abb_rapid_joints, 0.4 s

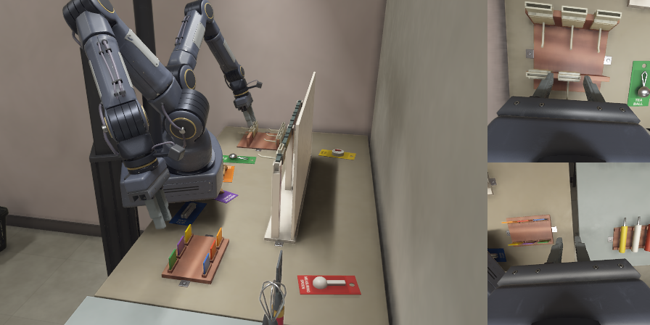R joints 16 -40 -78 121 -30 45 -61, -27 -502 224, 23 -11 -97, -40 -91 0, 24. L joints 54 36 4 97 10 28 -87, 399 503 91, 31 -15 -94, -41 -91 1, 59. Torso joints 567. Base. Camera -27 -1351 717, 19 90 -40, 98 -21 0
T_ROB_R: MoveAbsJ [15.6,-39.9,-78.2,121.0,-30.5,45.5,-60.7], vmax, fine, tool0;
T_ROB_R: g_MoveTo 23.8;
T_ROB_L: MoveAbsJ [53.6,36.3,3.8,96.5,10.2,27.9,-86.7], vmax, fine, tool0;
T_ROB_L: g_MoveTo 59.3;
Set_torso [567.1];
Set_base [0.0,0.0,0.0];

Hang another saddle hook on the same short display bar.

T_ROB_L: MoveAbsJ [54.0,37.0,4.2,97.0,10.4,26.1,-87.0], vmax, fine, tool0;
Set_base [0.1,0.0,0.0];
